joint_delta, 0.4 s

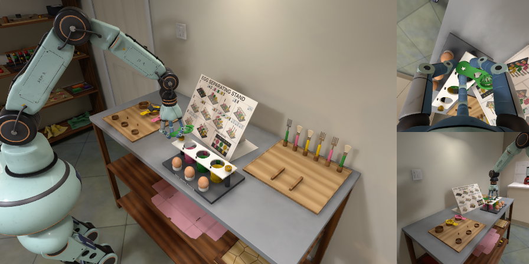R joints 24 31 99 3 45 -25, 464 -210 972, 0 0 -100, 100 -3 0, 28, tips 0 -20 145, 21 12 146, -19 11 146. Torso joints 309. Base. Camera -95 -953 1596, 58 60 -55, 71 -70 -2

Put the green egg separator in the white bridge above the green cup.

R602549440508518398485t500506498i480494492m519494492 B500500500
